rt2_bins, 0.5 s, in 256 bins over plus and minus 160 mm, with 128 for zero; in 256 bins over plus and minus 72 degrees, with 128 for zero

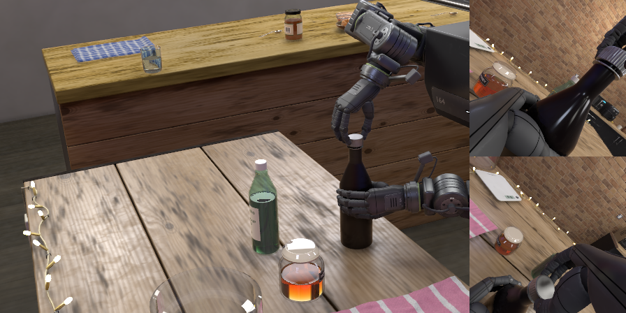R 539 191 249, 0 0 -100, 100 -2 0, 26, tips 10 20 104, 19 59 105, 3 59 105, -10 54 102, -24 56 92. L 545 182 127, 34 -93 -11, -94 -34 -1, 60, tips 14 4 105, 18 -69 105, 5 -69 106, -9 -71 103, -22 -73 92. Camera 1202 1273 761, -32 -86 -39, -92 37 -7

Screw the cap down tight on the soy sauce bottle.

0 127 128 128 128 128 128 155 122 115 131 129 136 129 128 135 130 128 130 128 128 131 128 128 128 128 128 128 128 112 128 128 128 128 128 128 128 128 128 128 128 128 128 128 128
